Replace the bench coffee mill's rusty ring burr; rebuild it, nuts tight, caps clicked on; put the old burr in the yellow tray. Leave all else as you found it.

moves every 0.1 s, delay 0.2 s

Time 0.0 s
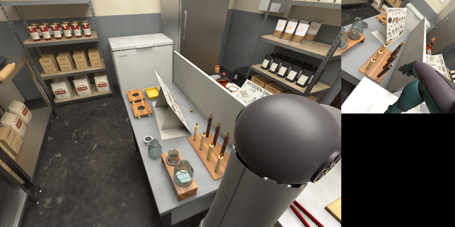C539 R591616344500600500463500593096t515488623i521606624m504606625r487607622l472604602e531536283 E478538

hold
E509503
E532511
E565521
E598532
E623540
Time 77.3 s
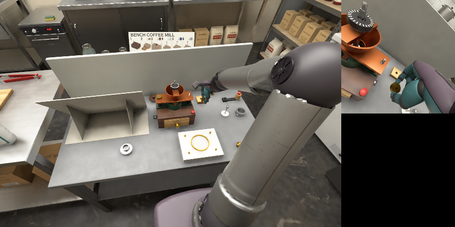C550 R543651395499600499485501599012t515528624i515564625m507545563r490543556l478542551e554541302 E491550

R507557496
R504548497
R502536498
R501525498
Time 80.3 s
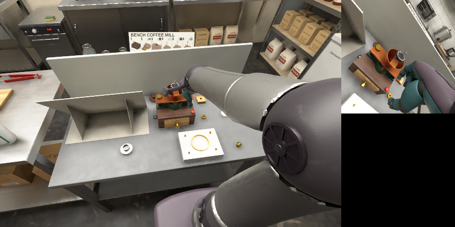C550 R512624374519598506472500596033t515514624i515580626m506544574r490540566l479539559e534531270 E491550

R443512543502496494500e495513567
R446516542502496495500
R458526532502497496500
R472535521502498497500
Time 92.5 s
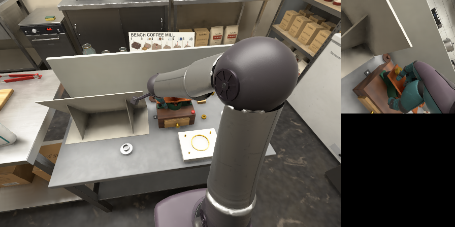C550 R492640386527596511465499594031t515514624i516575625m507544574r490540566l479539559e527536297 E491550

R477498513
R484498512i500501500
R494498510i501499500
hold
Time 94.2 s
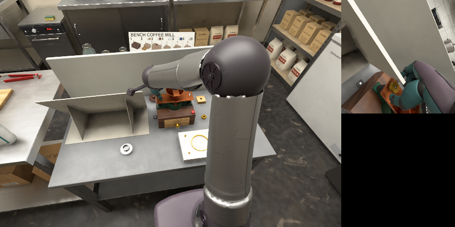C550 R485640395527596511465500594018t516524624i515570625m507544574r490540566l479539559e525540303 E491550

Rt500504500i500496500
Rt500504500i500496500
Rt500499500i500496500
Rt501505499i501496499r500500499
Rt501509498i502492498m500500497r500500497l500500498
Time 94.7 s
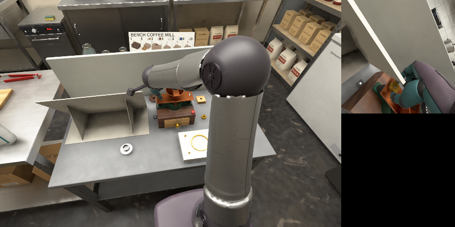C550 R485639395527596511465500594013t515527625i515567625m507544574r490540566l479539559e525540303 E491550

R501499499t501513496i501491497l501500497
R501494499t501513496i501489497m500500497r500500497
R500488499t501513497m500500497r500500497l501501497
R500484499i502488497m500500497r500500497
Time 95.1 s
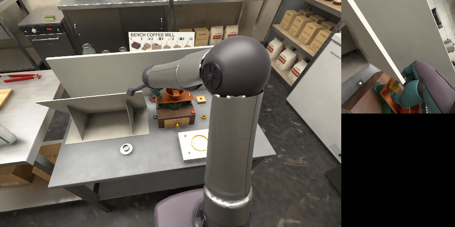C550 R485639395527596511465500594011t515529624i515565625m507544571r490540563l479539557e525540303 E491550

R501484499m500500497r500500497l500500498
R501488499m500500497r500500497l500500498
Rt502513496i502487496m500500497l500500498
Rm500500497r500501497l500501498
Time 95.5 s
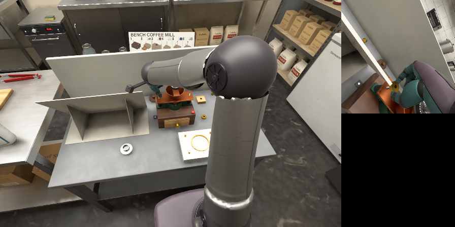C550 R485634395527596511465500594010t515529624i515565625m507544567r490540560l479539554e526538301 E491550

Rt502514496i502486496m500500497
Rt501514496l500501499
Rm500501498r499501499l500501499
R505499494t501515496i502485496
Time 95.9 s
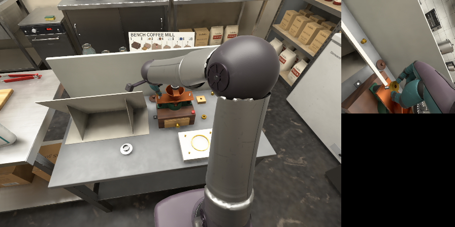C550 R485634395527596511465500594010t515529624i515565625m507544564r490541557l479540552e526538301 E491550

R512499484r499501499l500501499
R523499470i503484495r500501499
R532499456t501516495r500502499
R541499449
R547500449t501518494i502483494
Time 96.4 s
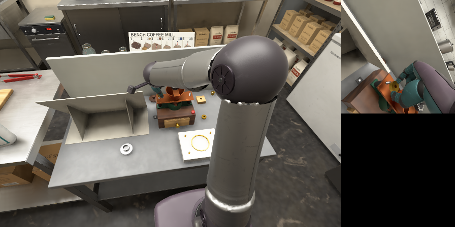C550 R490634389527596511465499594011t515530624i515565625m507545563r490542556l478542551e529535293 E491550

R554500457499500501500t501519494i502482494
R561500469
R565500482i503482494
R566500492
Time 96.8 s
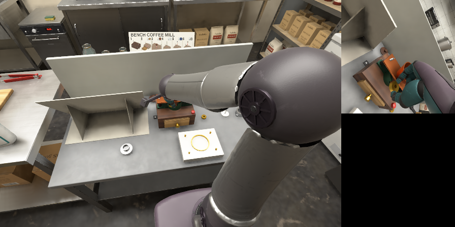C550 R503634375527596511465499594010t515530624i515565625m507545563r490543556l478542551e532532279 E491550

R565500499
R565501504500500500500
R563505508
R560514516
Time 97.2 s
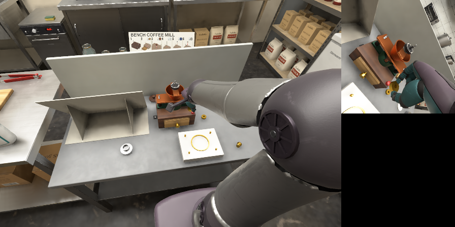C550 R527634371526596510465499594010t515530624i515565625m507545563r490543556l478542551e534531270 E491550

R555524524
R544535532501500501500
R533544538
R524549541
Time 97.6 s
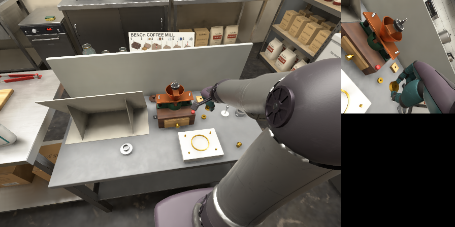C550 R547640377526596510465500594010t515530624i515565625m507545563r490543556l478542551e543533282 E491550

R519551543
R516553542
R513554538
R509551527
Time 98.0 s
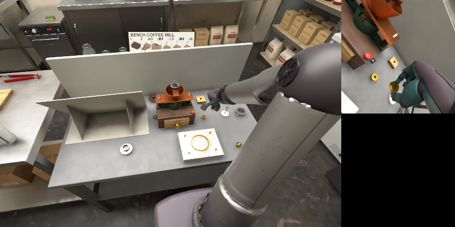C550 R556656391525596510466499594010t515530624i515565625m507545563r490543556l478542551e556542303 E491550

R505545516
R501534507501499500500
R500523502
R500512500
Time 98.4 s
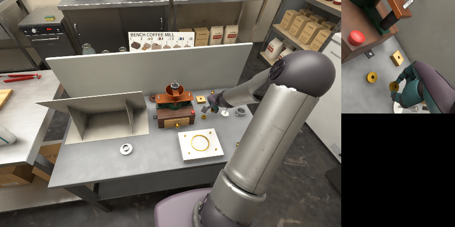C550 R559673399525596510466499594010t515530624i515565625m507545563r490543556l478542551e563554316 E491550

hold
hold
hold
hold
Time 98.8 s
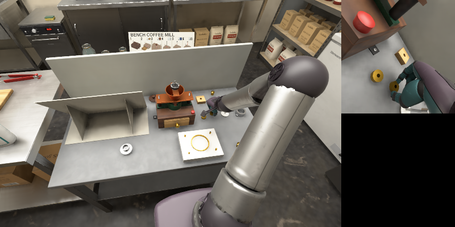C550 R559678400525596511465498594010t515530624i515565625m507545563r490543556l478542551e566556318 E491550

hold
R499499499
R498500499
hold
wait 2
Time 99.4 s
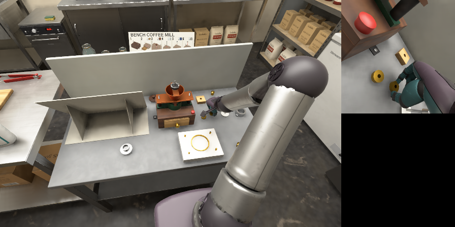C550 R559678400525596511465498594010t515530624i515565625m507545563r490543556l478542551e565556318 E491550

Rt502513496i502487496
R500499499500499500500t501504499i501496499
Rt500499500i500501500
R500497499t500497500i500503500
R500487500t500494500i500505500m500500501
R498474500500501500500t500480500i500519500m500499505r500499502l500499501
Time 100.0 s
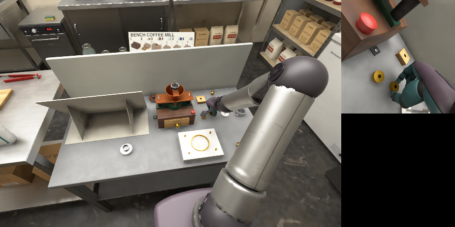C550 R558678400525596511464498593013t515528624i515567625m507545563r490543556l478542551e566556318 E491550

R490459499500502502500t500471500i500528500m500499506r500498506l501498505
R480448498499503503500t500466498i500533498m500500506r500498504l500498504
R468446498498504505500t500476498m499500506r500498507
R458448498498505506500m499500505r500499505l500499505
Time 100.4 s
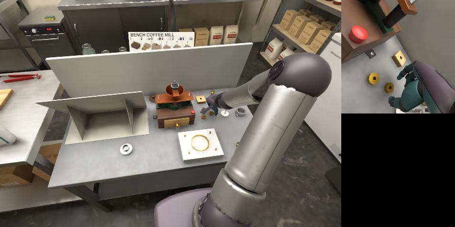C550 R557671400524596511465498594038t515511625i515584626m507544567r490542558l478541552e562552315 E491550

R452452498498506507500m500499504
R450454498498506507500r500500502
R448456498498506507500
R447457498497506508500
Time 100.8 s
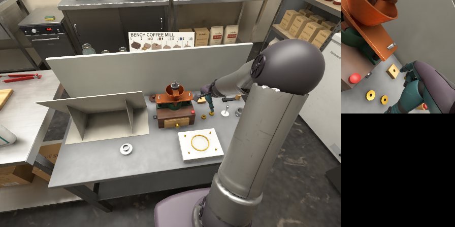C550 R543652399518598507471498596072t515487623i515606623m506544573r490540565l478539559e541540304 E491550

R447458498497506508500
R448459497497506507500
R448459497498506507500
R449461497498506507500
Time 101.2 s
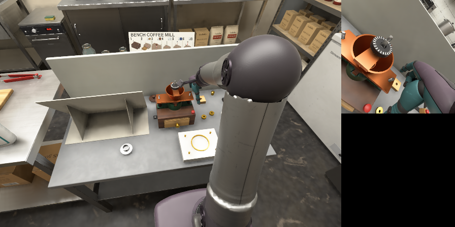C550 R524638399509600503478499598072t515487623i515606623m507543574r490540566l478539559e528536296 E491550

R457467498498505506500
R468475498499503505500
R482485499499502503500
hold
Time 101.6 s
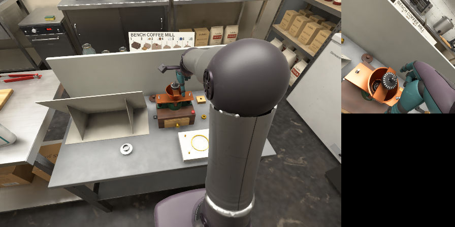C550 R509626398502600501484499599072t515487623i515606623m507543574r490540566l478539559e523535292 E491550

R498497499
hold
hold
hold
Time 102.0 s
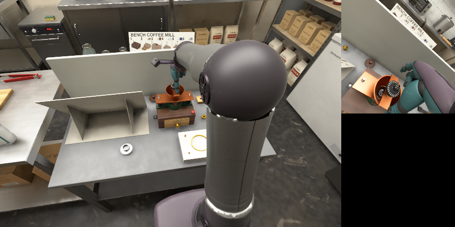C550 R504623398500600500485500599072t515487623i515606623m507543574r490540566l478539559e522535291 E491550

hold
hold
R502499499
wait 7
Ri501500500m499500502
Ri503500501m499502516
Ri506500501m498515537
Ri507500501m499547547
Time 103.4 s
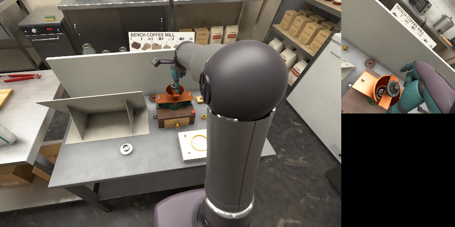C550 R504623398500600500485500599072t515487623i515606623m506543575r490540566l478539559e522535291 E491550

Ri506500500m501559534
Ri503500500m502547515
Rm502524501
hold
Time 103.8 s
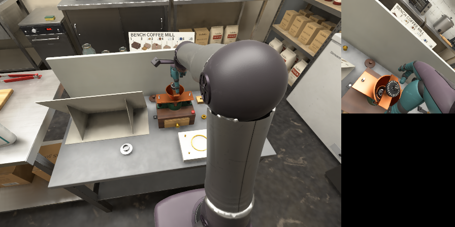C550 R504623398500600500485500599091t515487623i522606624m505582624r490540566l478539559e522535291 E491550

hold
hold
hold
hold
R501509500
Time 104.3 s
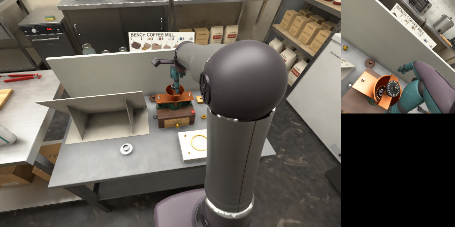C550 R504623398500600500485500599096t515487623i523603625m507606625r490540566l478539559e522535291 E491550

R501519500
R501525499
R501524499
R501516498
hold
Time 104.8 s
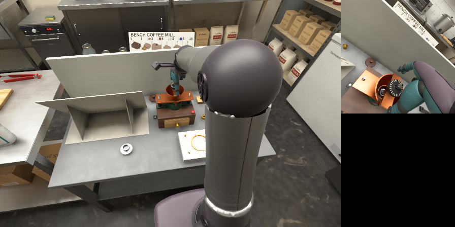C550 R505629398500600500485500599096t515487623i523604625m507606625r490540566l478539559e521536294 E491550

hold
hold
hold
hold
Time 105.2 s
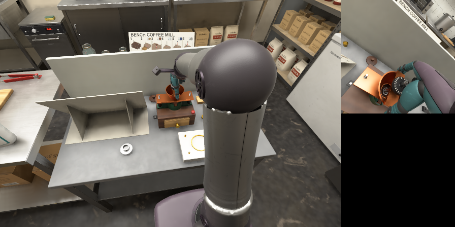C550 R505632398500600500485500599096t515487623i523604625m507606625r490540566l478539559e521536294 E491550

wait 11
Rt500503501i500499500m500498500
Rt500510501i500495500m500494500
Ri500496500
Rt500508501i501503499m500494500
Rt500501501m500494500
Rm500494500
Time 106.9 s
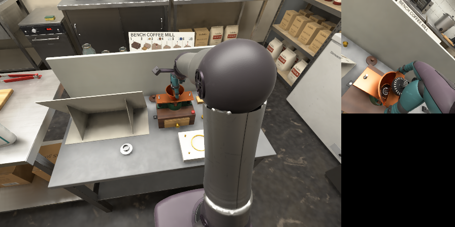C550 R505632398500600500485500599092t515493623i523600626m507601625r490540566l478539559e521536294 E491550

Rt500505501m500499500
Rt501518502i500496501m500495501r500500499l501501499
Rt501530501i499490502m500489500r500500497l501501497
Rt501535500i499486503m500484500
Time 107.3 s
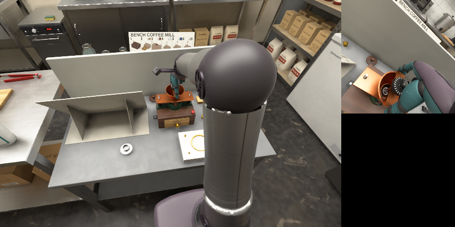C550 R505632398500600500485500599091t515494624i524602626m507598625r490540566l478539559e521536294 E491550

Rr500500497
Rm499484500r500500497l500500498
Rl500500498
R501496500r500500497l500501498
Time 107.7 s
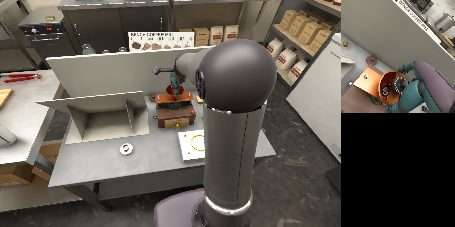C550 R505631398500600500485500599088t515496624i523601626m507598625r490540562l479540556e521536294 E491550

R501491499m500484499r500501497l501501498
R501485499
R501480499r500501497l500501498
R501475499
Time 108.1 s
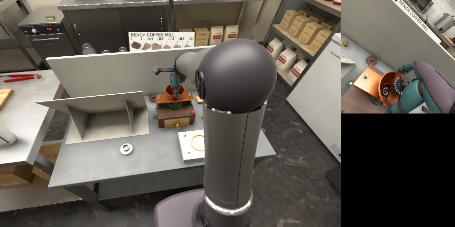C550 R505630398500600500485500599088t515497625i523600626m506598626r490541559l479541554e521536293 E491550

R501469500
R501463500r500501499l500501499
R501460499
R501458499
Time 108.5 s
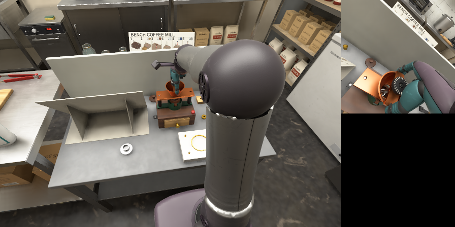C550 R505622398500600500485500599087t515497625i524600626m506598626r490541557l478541552e523535290 E491550

R501458499r499501499
R501460499
R501465499
R501474499
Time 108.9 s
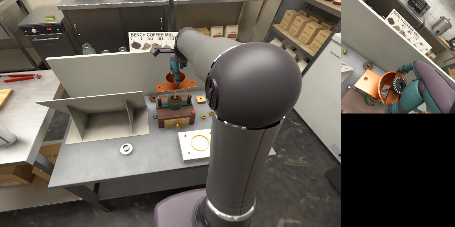C550 R504611398500600500485500599087t515497625i524600626m506598626r490542556l478542551e524534287 E491550

hold
hold
hold
hold
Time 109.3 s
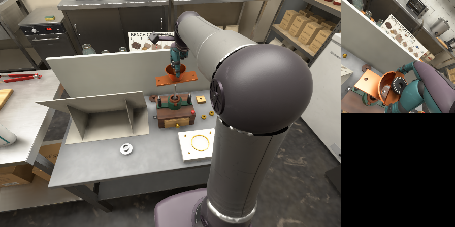C550 R504601398500600500485500599087t515497625i524600626m506598626r490542556l478542551e525533285 E491550

R511490496
R523482492
R539473486501500501500
R550471482
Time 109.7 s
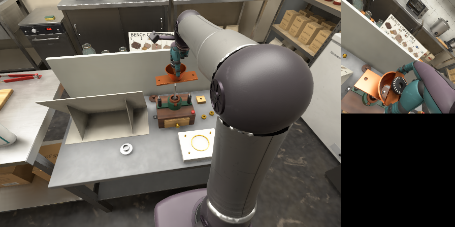C550 R506600397500600500485500599087t515497625i524600626m506598626r490542556l478542551e526533283 E491550

R557481479500500502500
R560497478
R557519479500500502500
R553535481
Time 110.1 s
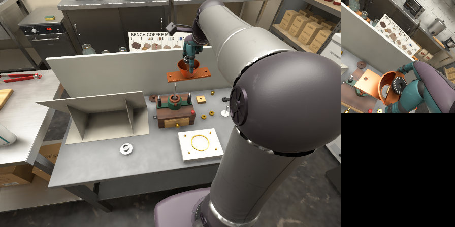C550 R522593392498600501485499599087t515497625i524600626m506598626r490542556l478542551e530531276 E491550

R549545482
R547549482500500501500
R546550483
R546551483500500502500
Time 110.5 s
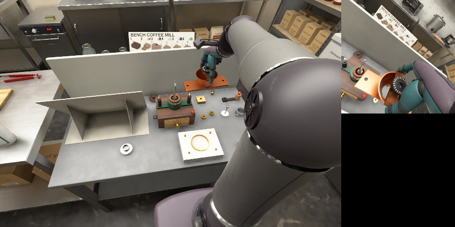C550 R540604386497600501485499599087t514497625i524600626m506598626r490542556l478542551e532531275 E491550

R545550483
R545550483501500501500
R545550483501500501500
R545551483501500501500
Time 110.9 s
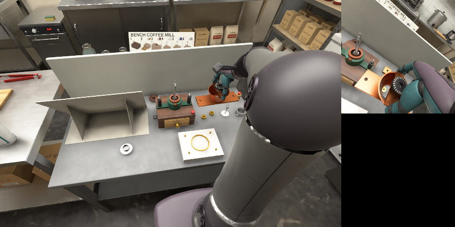C550 R555622381495600501485499599087t514497625i524600626m506598626r490542556l478542551e534532282 E491550

R546551483501500501500
R545551483501500501500
R544551484e530518539
R540552485500500501500
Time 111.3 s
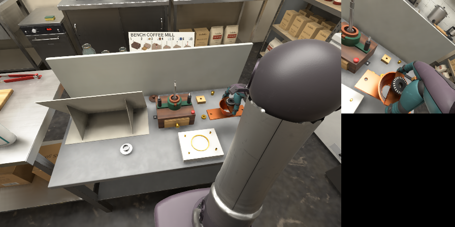C550 R571640375493600502486498599087t514497625i524600626m506598626r490542556l478542551e541536294 E491550

R530550488
R519545492
R509535496
R503524498
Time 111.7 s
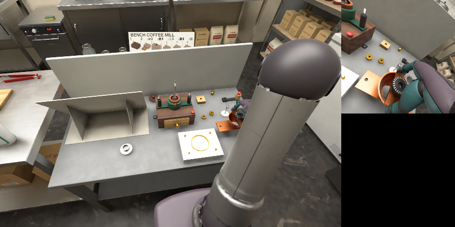C550 R583658371492600501486498599087t514497625i524600626m506598626r490542556l478542551e551543306 E491550

R500512498
hold
R499500499
hold
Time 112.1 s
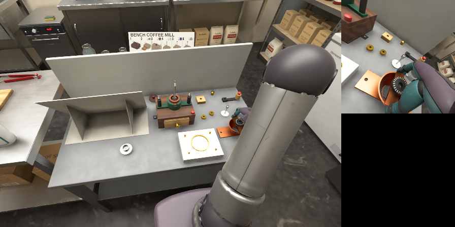C550 R584667370492600501486497599087t514497625i523600626m506598626r490542556l478542551e555546309 E491550

hold
R500500499501499500500t501516501i499494501m500492500
Rt500501500i500501500m500500501
R500500499t500498500i500502499m500502500
R500498499t500497500m500504500
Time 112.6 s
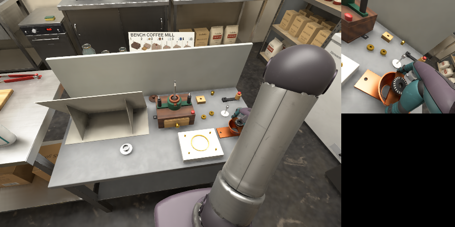C550 R584667371492600502485497599089t515495624i523600626m506598626r490542556l478542551e555546309 E491550

R499487499t500494499i500502499m500507499r500499502l500499501
R498473499t500494499i501504499r501497503l501497503
R488458501499497501500t501495499i501507498r500498506l500498503
R476449504498494502500t501498500i501506498r500499504l501498505
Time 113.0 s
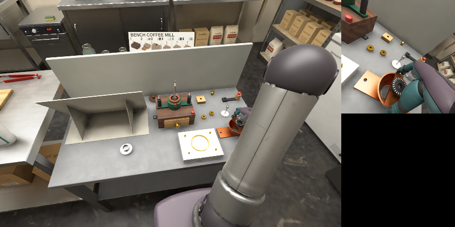C550 R584663371492600502485497599096t514489623i523599626m506605625r490541557l478541552e554544307 E491550

R463449507496490504500i500503499r500500503l500499504
R453453509495487505500t500501500r500500502l501499504
R447457510495486505500r500500502
R445458511495485505500r500500502
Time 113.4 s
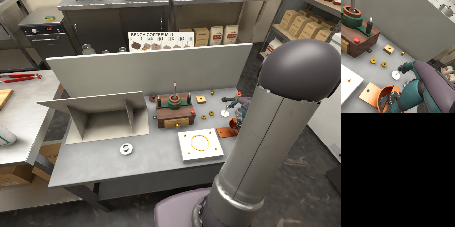C550 R574647373489599498475499597096t515487623i524606624m506606625r490540562l478539557e545538299 E491550

R445459511495485505500r500500502l500500501
R445459511495485505500r500500502
R445459511496485505500
R445458511496485506500
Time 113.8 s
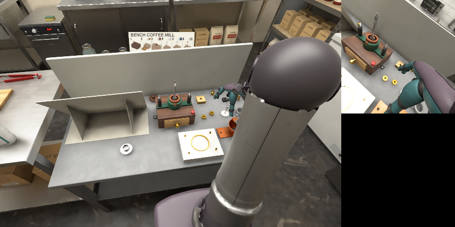C550 R555633377484598490459503591096t515488623i524606624m506606625r490540565l479539559e539536294 E491550

R445458511495485506500r500500501
R445458512495485506500
R445459512495485505500
R444460512496485505500e490504511
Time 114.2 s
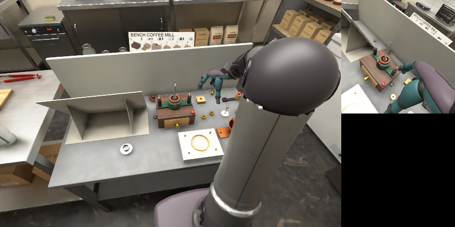C550 R536619380481596482443504582096t515488623i524606624m506606625r490540566l479539559e536535293 E491550

R444462512495484506500
R445469514495483506500
R452491517494482507500
R462516521494481507500
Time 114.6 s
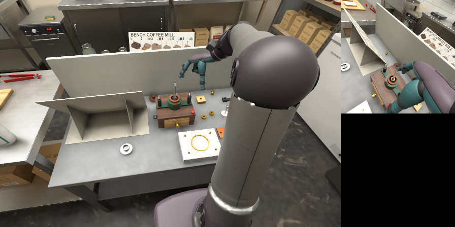C550 R516606385479594472428505570096t515488623i524606624m506606625r490540566l479539559e533537298 E491550

R475541522494482507500
R487555523495483507500
R494563521496485506500
R497564520496485506500
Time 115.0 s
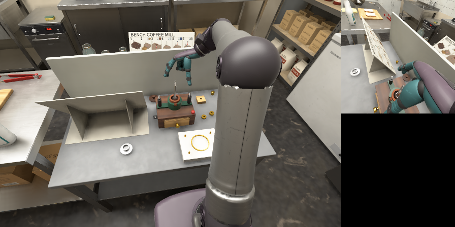C550 R506615392480590461415503552096t515488623i524606624m506606625r490540566l479539559e533546315 E491550

R498555516497488504500
R499542512497491503500
R500524506499495502500
R500511502
